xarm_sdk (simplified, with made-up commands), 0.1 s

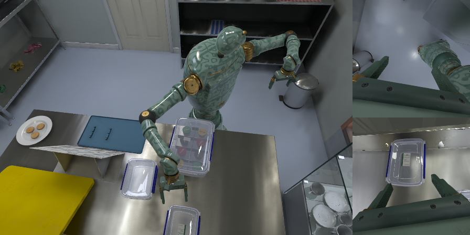R 502 -676 182, 51 -32 -80, -54 -84 0, 98. L 358 298 178, -1 -1 -100, -49 -87 1, 110. Base. Camera 735 -760 1204, -49 30 -82, 61 79 -7
right.set_servo_cartesian([501.7, -675.6, 182.5, -179.8, -36.9, -32.9])
right.set_gripper_position(758)
left.set_servo_cartesian([357.7, 297.6, 178.2, 179.6, 0.1, -29.5])
left.set_gripper_position(850)
base.move(0.0, 0.0, 0.0)

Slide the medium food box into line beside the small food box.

right.set_servo_cartesian([440.5, -684.5, 187.2, -179.4, -35.2, -39.7])
left.set_servo_cartesian([357.5, 297.8, 178.1, 179.5, 0.1, -29.5])
